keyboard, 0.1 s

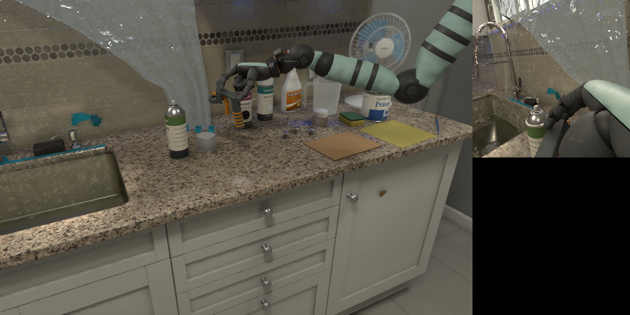R -26 272 1007, -61 67 -43, -73 -28 62, 64, tips 15 6 124, 23 73 125, 5 97 125, -12 43 56, -28 40 51. Base. Camera 1405, -1 44 90, 100 3 0

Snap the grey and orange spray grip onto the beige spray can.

> a7 r5 w4 k3 e2 x18 thumb 0 0 -1 middle 0 -1 0
